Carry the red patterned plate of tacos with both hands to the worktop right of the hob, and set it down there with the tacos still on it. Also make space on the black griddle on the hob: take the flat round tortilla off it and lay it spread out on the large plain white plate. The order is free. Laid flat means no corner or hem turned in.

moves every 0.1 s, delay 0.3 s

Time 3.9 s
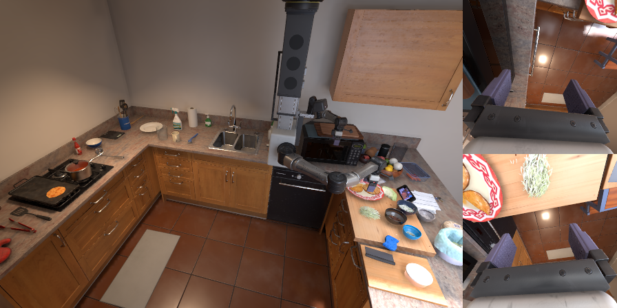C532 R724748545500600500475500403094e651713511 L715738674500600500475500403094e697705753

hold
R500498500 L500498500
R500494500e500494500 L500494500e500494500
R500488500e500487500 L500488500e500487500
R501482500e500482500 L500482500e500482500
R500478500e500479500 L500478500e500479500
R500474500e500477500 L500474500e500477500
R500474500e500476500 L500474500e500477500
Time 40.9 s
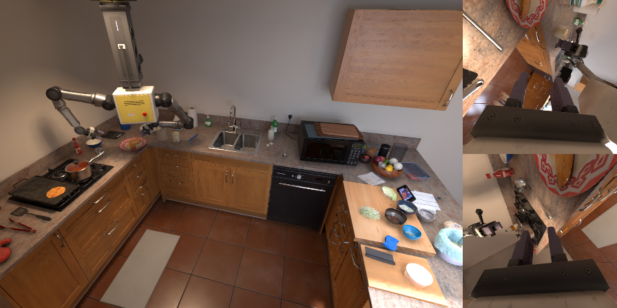C532 R272772761422554469550584519029e390749783 L207750712567555550543416533042e152646695

B485479579
B484481577
B485483573
B485484570
B485487567
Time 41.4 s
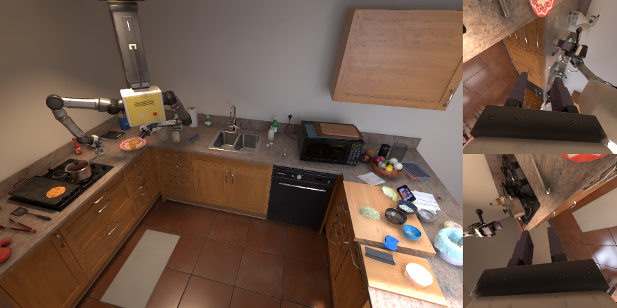C532 R276772747435554446542584534029e381749805 L229750680549555568531416545042e182646647

B485489563
B486490559
B488492554
B489494550
B490495544
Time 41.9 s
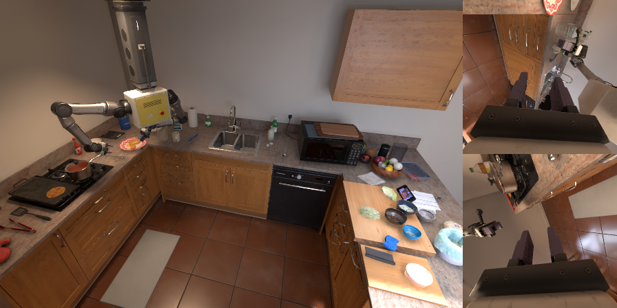C532 R280772733451554431532584543029e367749817 L252750656530555578519416551042e217646612

B491495538
B493496533
B494498528
B495499522
B497499515
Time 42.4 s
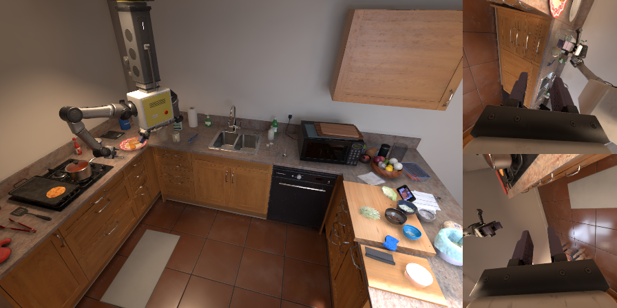C532 R284772724464554424524584548029e354749821 L269751643516555582509416554042e244646593

B498499509
hold
hold
hold
hold
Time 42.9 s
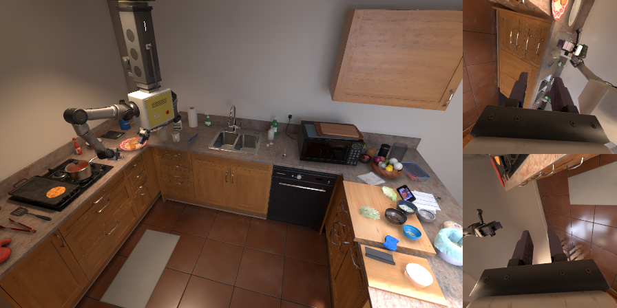C532 R285772720469554422520584550029e348749822 L276750639511555583506416554042e255646586

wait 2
L496503498499500502500
L489510493496502505500
L478518487491503510500e497502501
L466525481487504515500e494503502
L453530475484506519500e494504501
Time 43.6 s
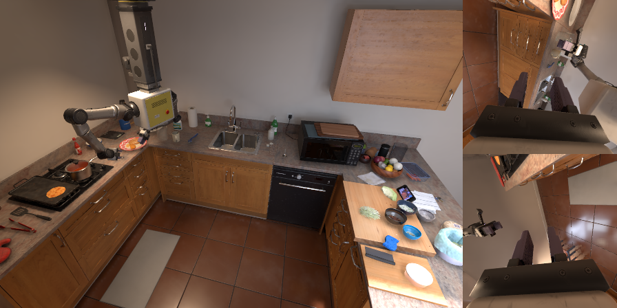C532 R285772720469554422521584550029e348749822 L275751638510555583507417555042e256646586

L440531469480508522500e495505501
L428530463476508524500e495505501
L418525459473508525500e493506502
L410517456471508524500e491507503
L407508453469505520500e493506502
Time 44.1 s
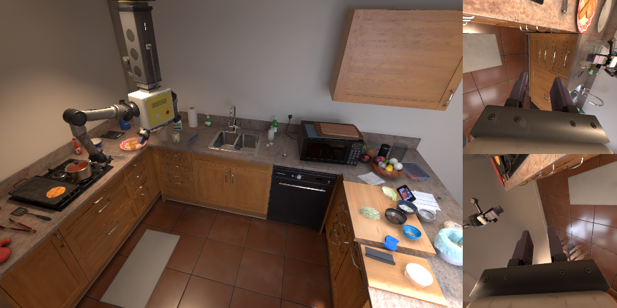C532 R285772720469554422520584550029e348749822 L254765626498576565535440572042e253649586

L414501453470499513500
L426496456473492506500e492511502
L440493462478488501500e493513501
L452490469484488496500e492513502
L461488476489488493500e492514502
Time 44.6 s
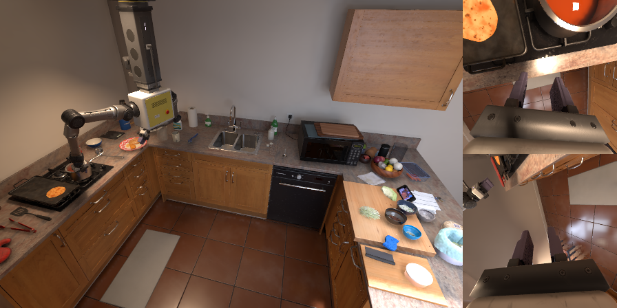C532 R285772720469554422521584550029e348749822 L207773602471594519556501583042e247652588

L470487485494488491500e492511503
L478488493499489490500e492511503
L484489500503491490500e495510502
L488489505506493490500e495510502
L491489507507495491500e494507503
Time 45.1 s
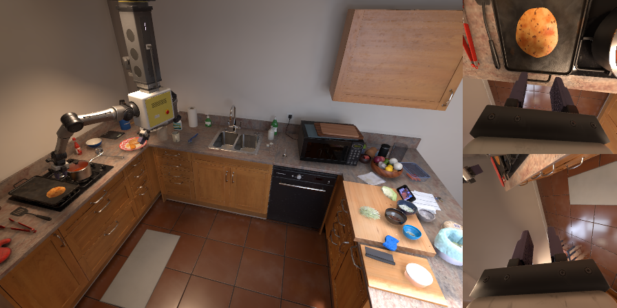C532 R285772720469554422520584550029e348749822 L182768586479597487538520590042e243659589

L493491507507497494500
L496493506506498496500
L498495505504499497500
hold
hold
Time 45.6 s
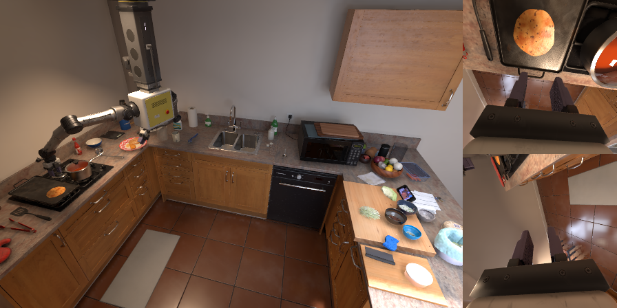C532 R285772720469554422520584550029e348749822 L176762588497600496529505595042e240664590

L499502500500500500506
L498507502
L496515505
L494527508
L493535509501500500496
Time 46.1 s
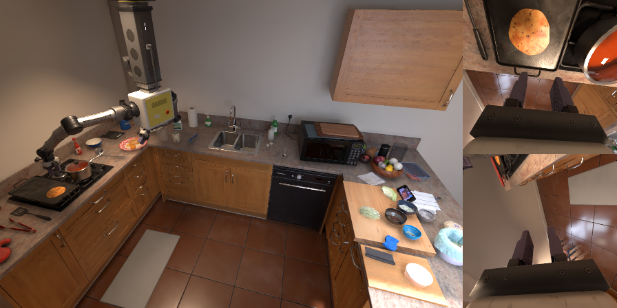C532 R285772720469554422520584550029e348749822 L175761590500600500529500596042e240665590

L496530507
L498521503
L498510501
hold
hold
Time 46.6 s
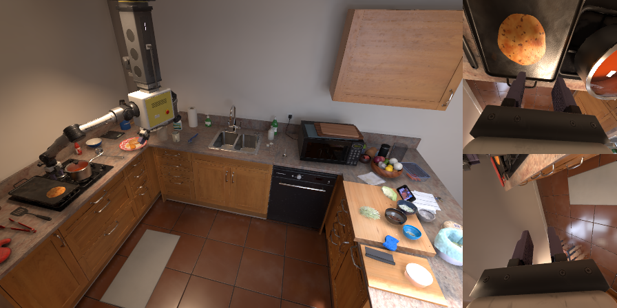C532 R285772720469554422521584550029e348749822 L173775593501600501529499596048e239681591

hold
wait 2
L497509500
L494520500
L491534501500499500500
L488541500
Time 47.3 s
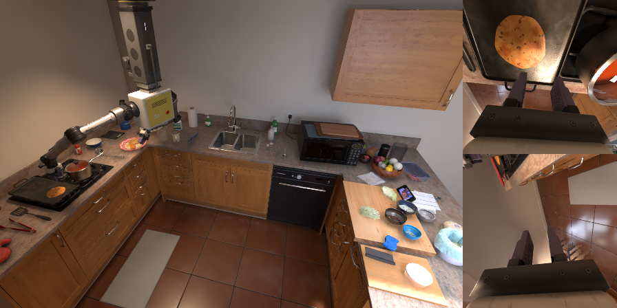C532 R285772720469554422520584550029e348749822 L172777594500600501529499596044e239683592

L489539501499500500500
L492532501
L496523500
L499517499
L499511499
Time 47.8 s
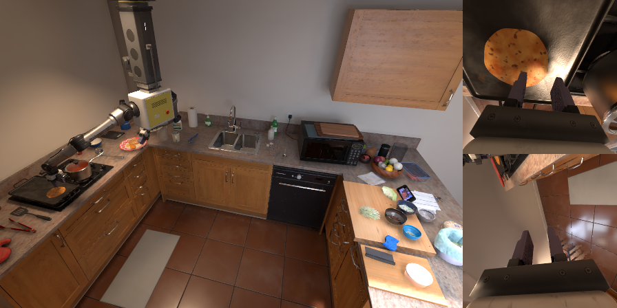C532 R285772720469554422521584550029e348749822 L167794594501600501528499596044e236705600

L499507500
hold
L502505501
hold
hold
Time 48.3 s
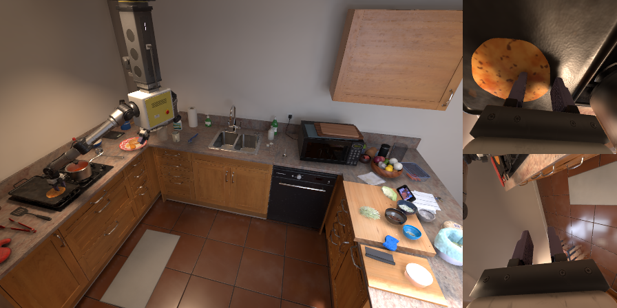C532 R285772720469554422520584549029e348749822 L166802593500600500528500596044e234713606

L502505501501500500460
L502505501501500500460
L503505502501500499460
hold
L502505503501500500490
L502505503501500500490
L503505503501500499491
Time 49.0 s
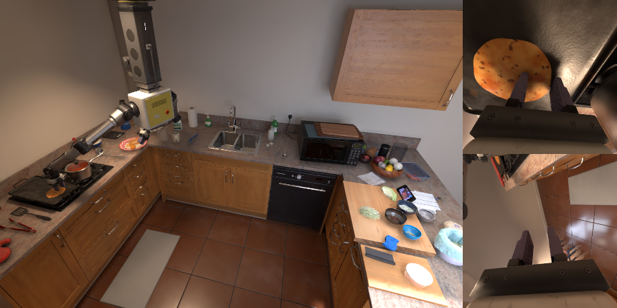C532 R284772720469554422520584549029e348749822 L166802593500600499528501596036e234713606

L503505503501500499493
L503505500500500500490
L502505500500500500490
L502505502501501499492
L503505503501501500493
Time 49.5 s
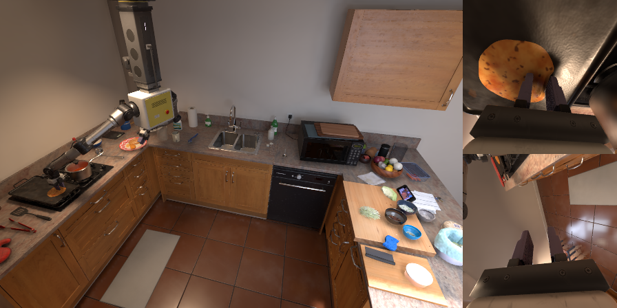C532 R284772720469554422520584550029e348749822 L165802594500600500528500596025e234713606

L503505502501500500493
L502505502500500499495
hold
L502505502501500500500
hold
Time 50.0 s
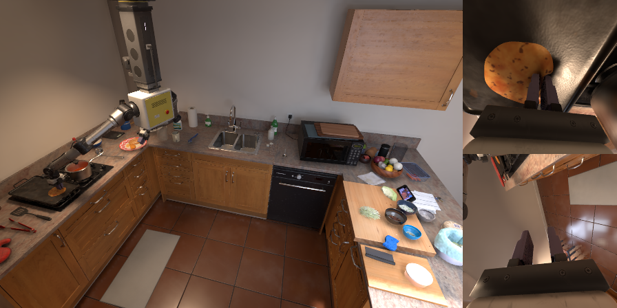C532 R285772720469554422520584549029e348749822 L166802593500600500528500596007e234713606

hold
hold
hold
L503505501500500500490
hold
hold
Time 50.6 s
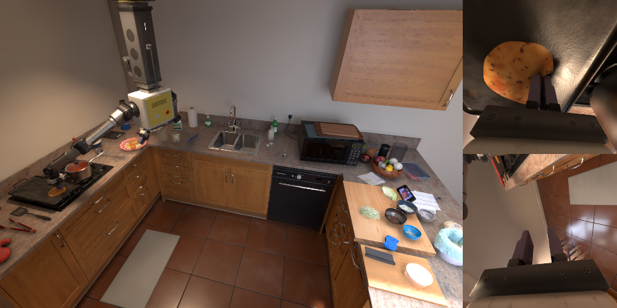C532 R285772720469554422520584549029e348749822 L165802593500600500528500596005e234713606

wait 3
L502500500
L502494498
L500482494
L498469490
L496459486501500499500
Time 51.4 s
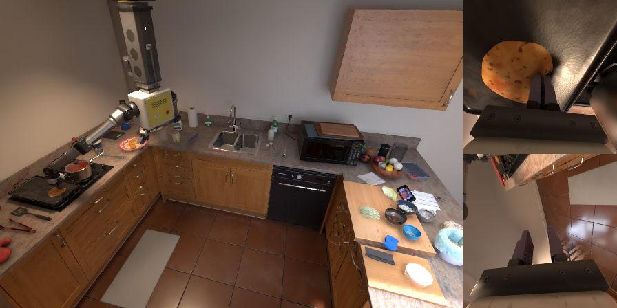C532 R285772720469554422521584550029e348749822 L166802593500600500528500596003e234712605

L496454485
L496450486
L497448489
L498446493
L499447497
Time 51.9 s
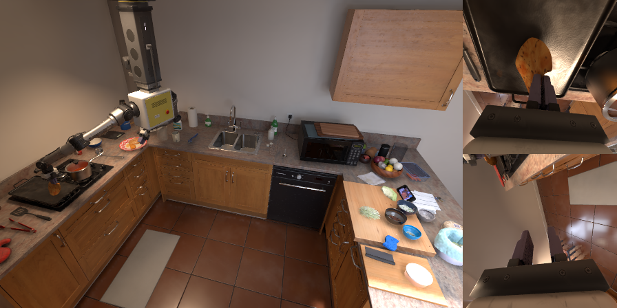C532 R285772720469554422520584550029e348749822 L165782587500600500528500596003e236700598

L499448499
L500452500
L500464500
L500477500
L500489500
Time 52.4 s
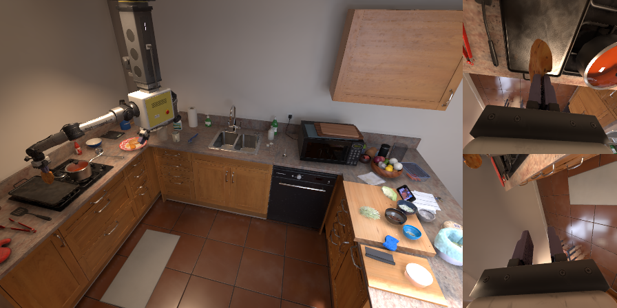C532 R285772720469554422520584549029e348749822 L164753584500600500528500596003e238676591

hold
hold
hold
hold
hold
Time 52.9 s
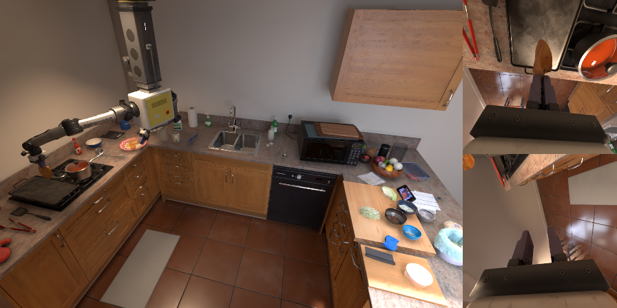C532 R285772720469554422521584550029e348749822 L164744584501600500528499596003e239668591

hold
hold
hold
hold
hold
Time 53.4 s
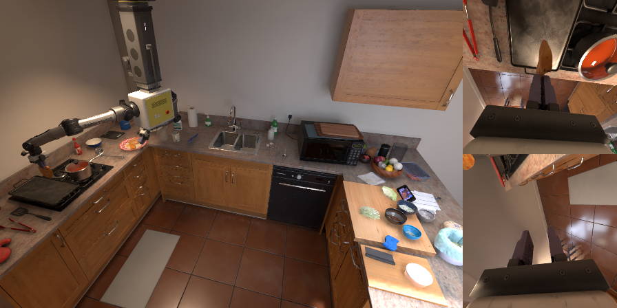C532 R285772720469554422520584550029e348749822 L164744584501600500528499596003e239668591

hold
hold
hold
hold
hold
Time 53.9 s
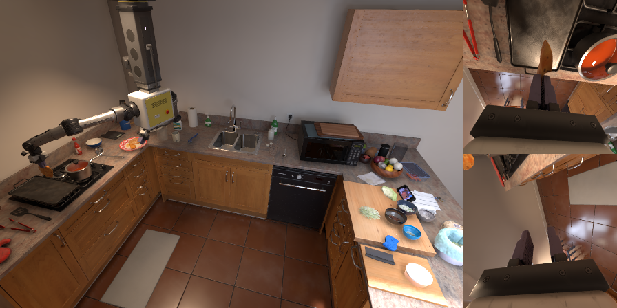C532 R285772720469554422520584550029e348749822 L164744584501600500528499596003e239668591

hold
hold
hold
hold
hold
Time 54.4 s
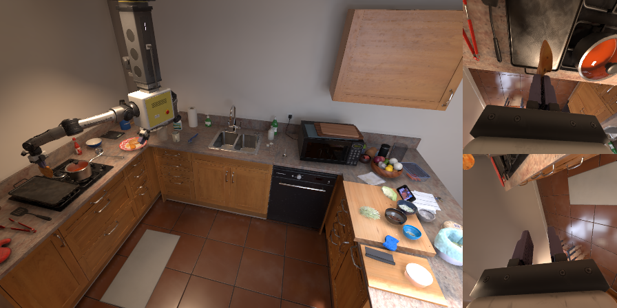C532 R285772720469554422520584550029e348749822 L164744584501600500528499596003e239668591

hold
hold
hold
hold
hold
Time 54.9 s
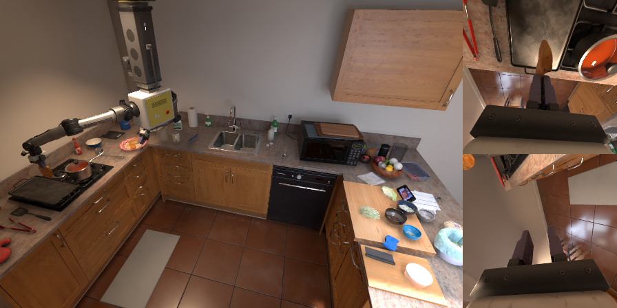C532 R285772720469554422520584550029e348749822 L164744584501600500528499596003e239668591

hold
hold
B500500497
B500500491
B499500485
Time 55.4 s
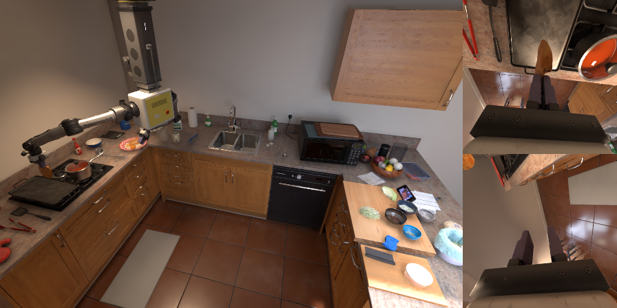C532 R285772720469554422520584550029e348749822 L164744584501600500528499596003e239668591

B499500480
L501500500 B498499474
B498499468
B498499462
B498499457
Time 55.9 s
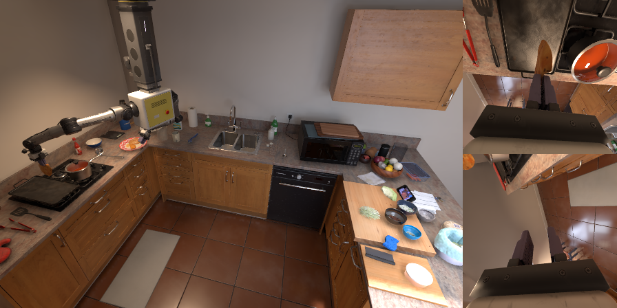C532 R286772722465554423523584548029e353749821 L158744593501600500533500594003e235668595

L500500501500501500500 B497499452
L500500500 B496498447
B496498442
B496498438
B496497434
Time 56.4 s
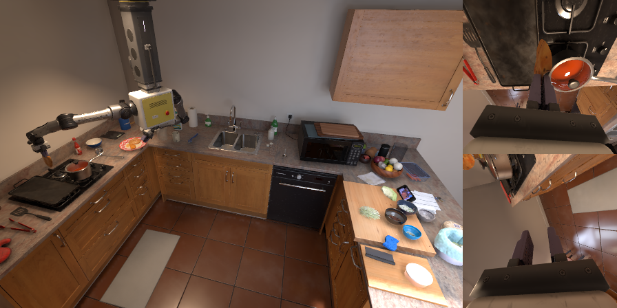C532 R289772730453554430531584544029e370749817 L143744623501600500548500588003e219668611

B496497431
B496496428
B496496425
B495496422
B495495419
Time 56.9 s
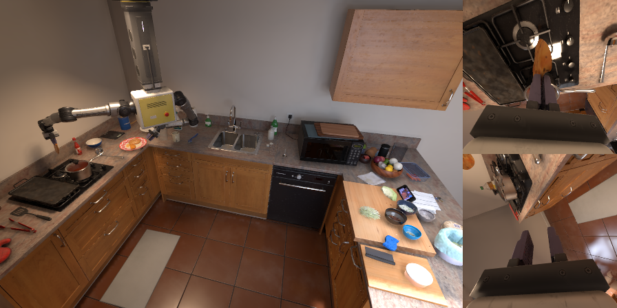C532 R298772740437554444541584535029e398749804 L129744673501600500569500573003e201668641

B496494418
B496493417
B496493416
B497493416
B497494416
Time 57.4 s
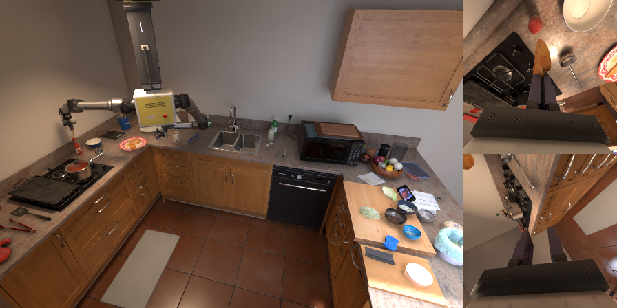C532 R313772750423554466549584521029e426749781 L131744737501600500587499549003e190668684

B497494417
B499493418
B499493419
B499493420
B500493422
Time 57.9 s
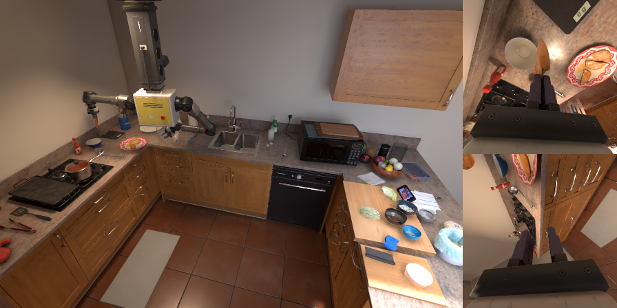C532 R331772755416554492553584504029e449749749 L155744801501600499598500518003e194668732

B500494425
B500495429
B500495432
B501495436
B502496440
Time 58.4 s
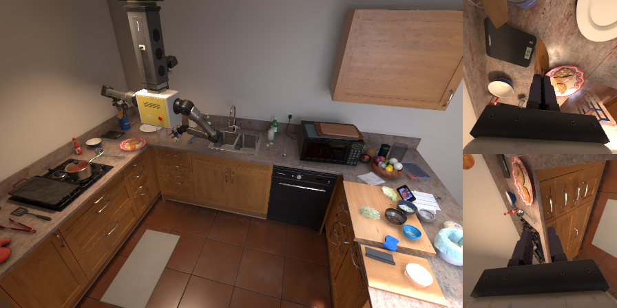C532 R349772757417554517552584488029e460749715 L195744852500600499599500488003e212668776

B501496444
B500497448
B501497453
B501498459
B501498465
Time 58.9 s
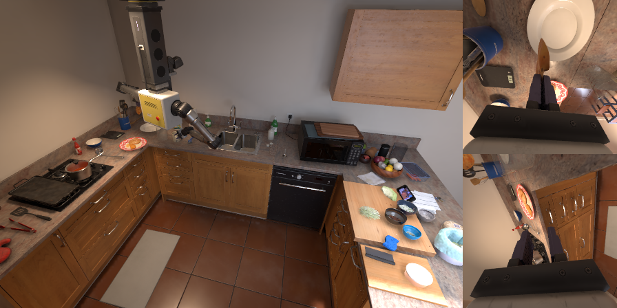C532 R363772755424554536548584476029e461749688 L235744884500600499594500466003e235668806

B501498470
B501499475
B501499481
B500499487
B500500494
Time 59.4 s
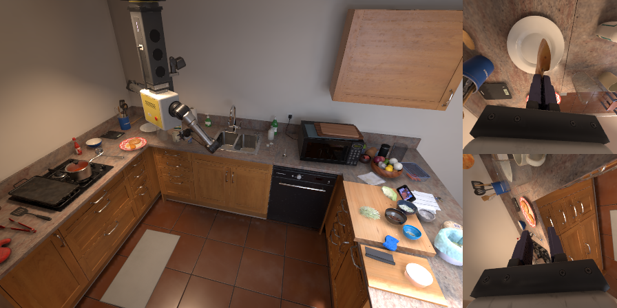C532 R371772752430554547544584470029e458749671 L263744898500600499588500453003e252668822

hold
hold
hold
hold
hold
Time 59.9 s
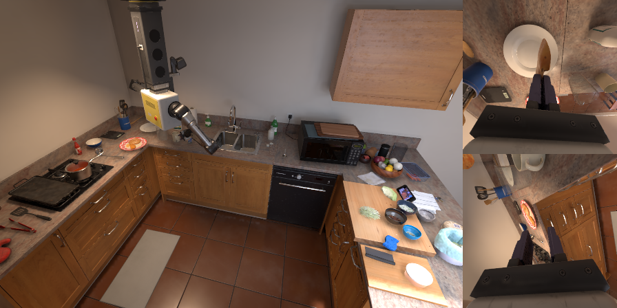C532 R373772752431554549543584469029e457749666 L269744901500600499586500450003e258668826

hold
hold
hold
hold
hold
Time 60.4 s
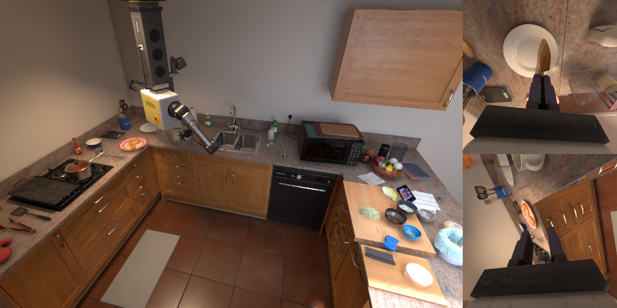C532 R373772752431554549543584468029e457749666 L269744901500600499586500450003e257668826

hold
L496501499500499500500
L492501497500497500500
L486502495500494500500
L480504493500491500500
L475509491500489500500
